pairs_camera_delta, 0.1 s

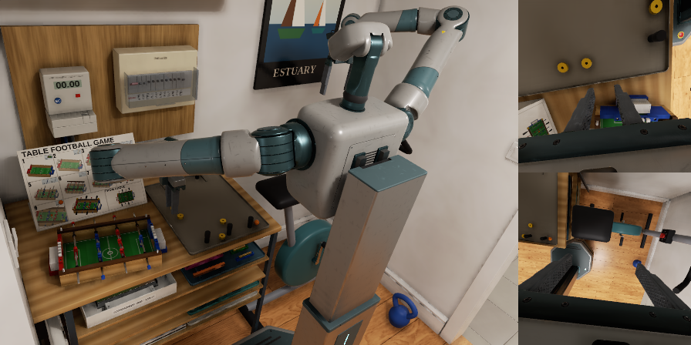R 312 -340 1597, -14 84 53, 81 -22 54, 128. L -335 133 1497, -13 84 53, 54 51 -67, 40. Base. Camera 1903, 14 -83 -53

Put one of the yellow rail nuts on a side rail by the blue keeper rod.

R: position x=+0 y=+0 z=+1 rotation rx=+0.0 ry=+0.0 rz=+0.1 | L: position x=+16 y=+9 z=+72 rotation rx=+0.8 ry=-1.8 rz=-0.7 | base forward=+0 left=+0 turn_left=+0.0
